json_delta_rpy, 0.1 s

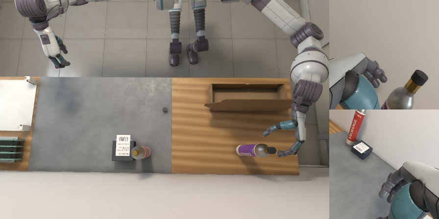R 462 -706 295, 0 0 -100, 100 0 0, 42, tips 21 27 153, 34 90 155, 9 89 154. L 974 217 305, 38 -72 -58, -88 -47 0, 79, tips 22 -8 153, 34 -108 155, 9 -107 154. Base. Camera 958 -240 1234, -19 0 -98, 10 99 -2

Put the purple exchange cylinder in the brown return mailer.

{"left": {"position": {"x": 5.0, "y": -8.8, "z": -7.6}, "grip": 0.60, "index": {"index_x": 0.0, "index_y": 1.3, "index_z": 0.0}, "middle": {"middle_x": 0.0, "middle_y": 1.6, "middle_z": 0.0}}}
